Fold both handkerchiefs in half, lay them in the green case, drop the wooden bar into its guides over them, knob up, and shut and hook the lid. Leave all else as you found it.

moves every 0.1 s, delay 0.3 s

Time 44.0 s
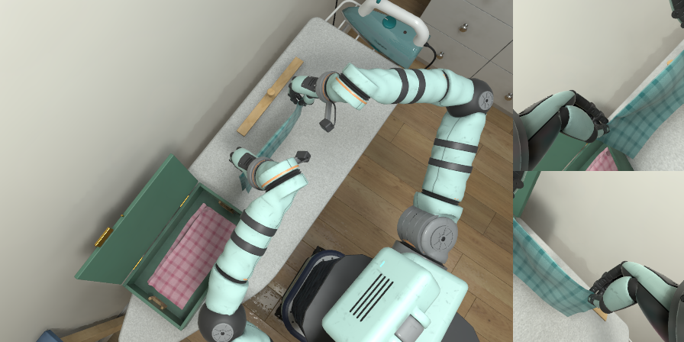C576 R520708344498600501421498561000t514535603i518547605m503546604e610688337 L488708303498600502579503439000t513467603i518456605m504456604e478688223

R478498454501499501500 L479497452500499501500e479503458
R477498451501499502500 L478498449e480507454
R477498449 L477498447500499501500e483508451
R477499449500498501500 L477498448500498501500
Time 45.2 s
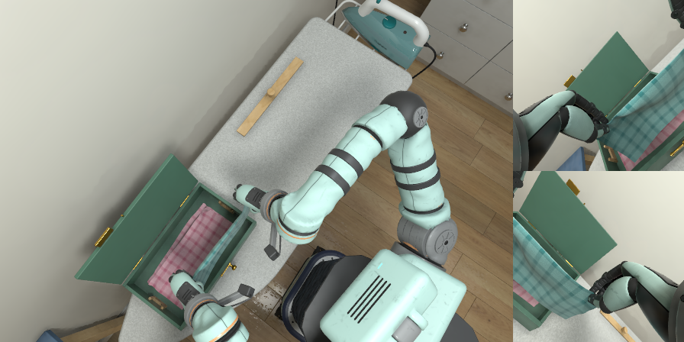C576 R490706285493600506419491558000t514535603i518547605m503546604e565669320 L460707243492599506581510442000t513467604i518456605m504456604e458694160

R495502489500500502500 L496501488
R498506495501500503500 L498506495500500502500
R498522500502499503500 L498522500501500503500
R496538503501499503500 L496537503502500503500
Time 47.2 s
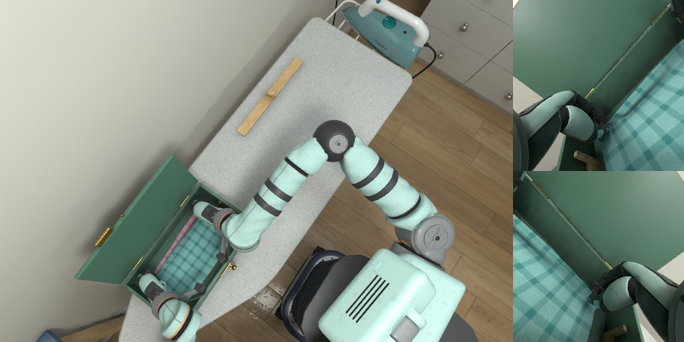C576 R458753286479597515421475555000t513535603i518547605m503546604e539693316 L428753244479597514579525444000t513467604i518456605m504456604e456728150

R503497499t499492502i500506501 L503496499m500494501
R503496499t500496501m500502500 L503496499i500497501m500498501
Rt500499500i500501500 Lt500501500
R502498500
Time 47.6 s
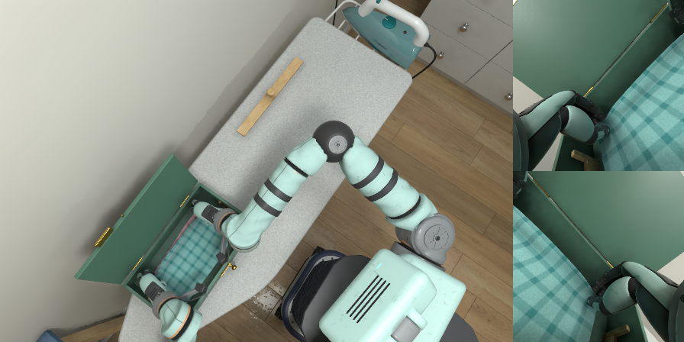C576 R458753286479597515421474555008t513530604i518550605m503551605e539694316 L429753243479597515579526444008t513471604i518450605m504449604e456729150

hold
hold
hold
hold
R502498501 L502497502
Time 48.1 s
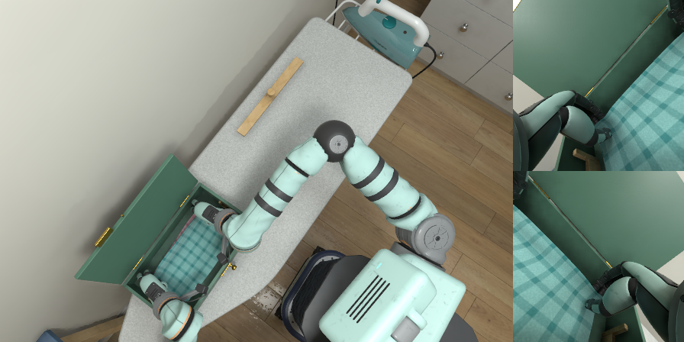C576 R459753286479597515421474555014t513526605i518553605m503553605e539693316 L429753243479597515579526444014t513474604i518447606m504447605e456728149

R502498502
L502498501
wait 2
R503491499 L502491500
R504482499499500499500t500497500i500502500m500503500 L503483499500500499500t500503501i500497500m500497500
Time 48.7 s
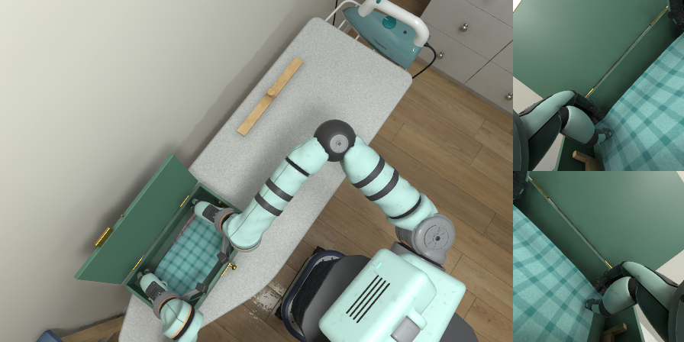C576 R459753286479597515421474555014t513526605i518553605m503553605e539693316 L429753244479597515579526444014t513474604i518447606m504447605e456728150

R508469496498500497500t500491500i500508500m500508500 L507473496499500497500t500506501i500494500m500494500
R511460494498500496500t500489500i500510500m500510500 L511464494497500496500t500506500
R511465496498500497500m500508500 L511459494497500497500
R510476502498500498500e509493505 L508457495498500497500t500501500i500500499m499500500
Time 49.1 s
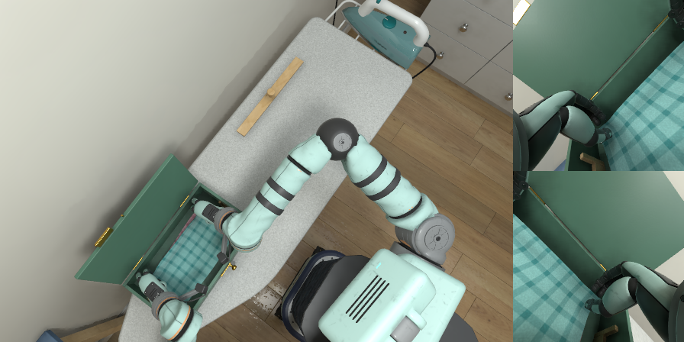C576 R460748286481597514420476556016t512525605i518554605m503554605e540691316 L430748243480597514579525444017t513475605i518446606m504446605e456726150

R512485516e513501514 L503456496498500497500i500501500m500501500
R515491530e521500520 L500454495498500497500t500499500m500501500
R519494540e527504525 L498453493498500498500
R522494545500501500500e532506527 L497451491499500499500
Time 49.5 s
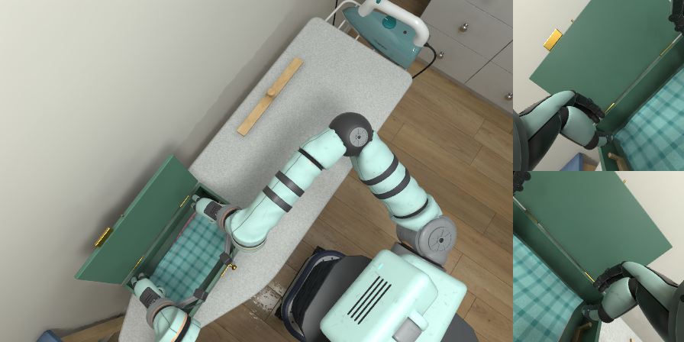C576 R464735285484598511420480556034t512516605i518563605m503563605e545684316 L433733241484598511580519444026t513480605i518442605m504442605e455716151

R522497545e532507524 L496451489499500499500
R521497543 L494451488
R520498542501501500500 L495461490
R520499542 L497473493500499500500
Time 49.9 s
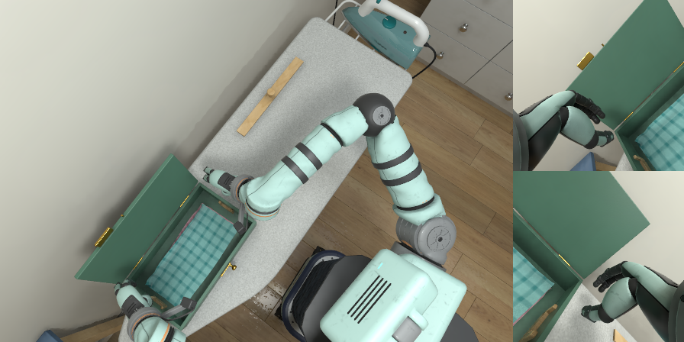C576 R472733303484598511420481557036t512515605i518563605m503564605e558685327 L432710237488599509581515443024t513479605i518443606m504442605e456706153

R521500543 L498486496
R522501546 L500495499
R522501547
R523501548500501501500
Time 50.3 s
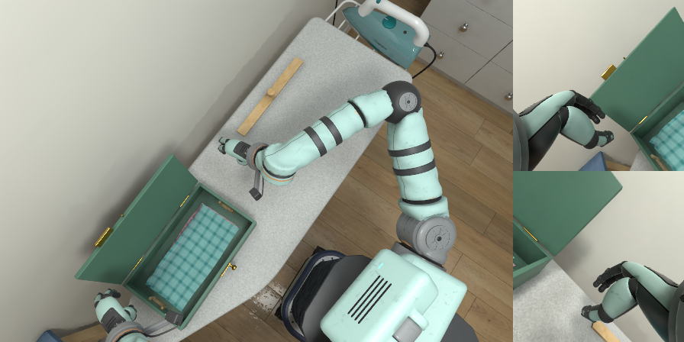C576 R481733322484598512420480557036t512515605i518563605m503564605e573687335 L429695233489599508581514443024t513479605i518443606m504442605e457698155

R523502547
R522502546501501500500
R521503544
R519504541
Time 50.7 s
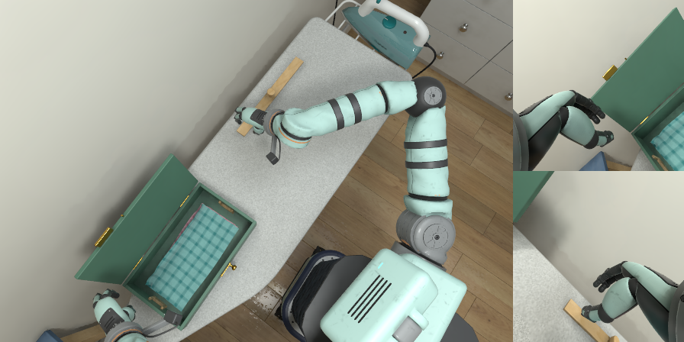C576 R491734344483598511421480558036t512515605i518563605m503564605e589692340 L429695233489599508581514444024t513479605i518443606m504442605e458698155

R518505537
R516505532 L501498499
R513506526500501501500
R510507520
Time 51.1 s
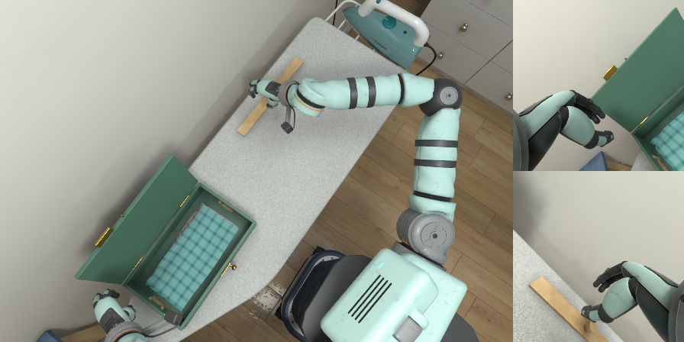C576 R500736363484598512421480558036t512515605i518563605m503564605e600695341 L429695233489599508581514444024t513479605i518443606m504442605e458698156

R507509512
R504511506
R501512501
R501512499
